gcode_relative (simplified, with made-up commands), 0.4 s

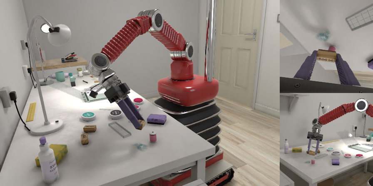R 606 412 835, -31 52 -79, -68 -71 -20, 51. Camera 949 1037 1177, -47 -83 -30, -86 51 -7

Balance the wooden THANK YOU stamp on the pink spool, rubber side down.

G91 G1 X-13.7 Y15.5 Z1.6 A-1.1 B11.4 C-9.8 S41.5
